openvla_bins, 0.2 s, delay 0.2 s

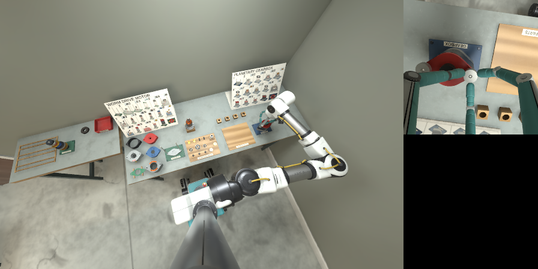R 447 -80 996, 1 36 93, -99 -10 4, 23, tips 0 -18 197, 15 11 199, -14 7 199. Base. Camera 1009, -1 -36 -93

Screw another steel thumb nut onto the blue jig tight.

128 128 129 128 98 51 31 128 127 128 128 127 128 129 128 128 128 128 128
